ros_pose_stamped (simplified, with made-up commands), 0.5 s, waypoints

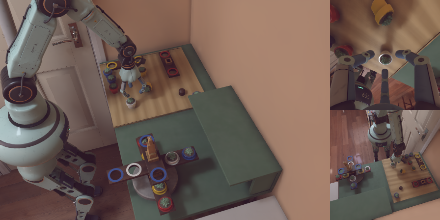R 392 123 95, 1 -1 -100, 26 -97 1, 56, tips 0 -36 147, 31 18 147, -31 17 146. Base. Camera 473 -900 1130, 4 65 -76, 99 -11 -4
pose: {position: {x: 0.3920, y: 0.1234, z: 0.0952}, orientation: {x: 0.991, y: 0.132, z: 0.002, w: 0.006}}
gripper: {position: 0.0556}
thumb: {thumb_x: 0.0000, thumb_y: -0.0360, thumb_z: 0.1467}
index: {index_x: 0.0312, index_y: 0.0180, index_z: 0.1467}
middle: {middle_x: -0.0307, middle_y: 0.0174, middle_z: 0.1462}
base: {forward: 0.0000, left: 0.0000, turn_left: 0.000}

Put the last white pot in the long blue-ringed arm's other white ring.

pose: {position: {x: 0.3735, y: 0.1019, z: 0.0885}, orientation: {x: 0.982, y: 0.187, z: 0.002, w: -0.002}}
gripper: {position: 0.0561}
thumb: {thumb_x: 0.0000, thumb_y: -0.0363, thumb_z: 0.1461}
index: {index_x: 0.0314, index_y: 0.0183, index_z: 0.1460}
middle: {middle_x: -0.0311, middle_y: 0.0176, middle_z: 0.1462}
